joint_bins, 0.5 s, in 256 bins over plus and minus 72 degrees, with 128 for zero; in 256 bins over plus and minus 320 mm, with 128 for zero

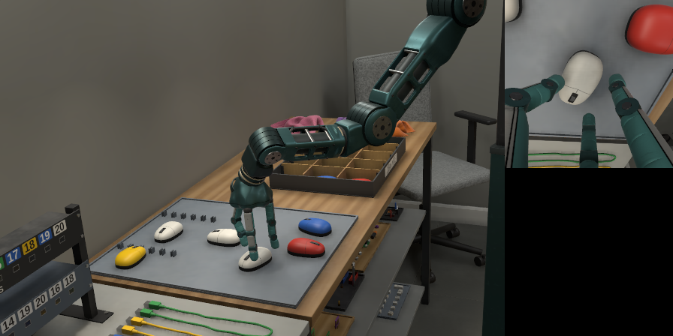R joints -69 39 59 -32 -84 -111, 308 475 64, -9 1 -100, -100 0 9, 66, tips 0 -42 156, 33 19 164, -37 21 164. Torso joints 710. Base. Camera -640 1422 701, 67 -67 -32, -72 -69 -7

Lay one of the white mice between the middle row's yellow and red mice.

128 128 128 128 128 128 122 128 126 127 128 128 128 128 128 128 128 128 128 128
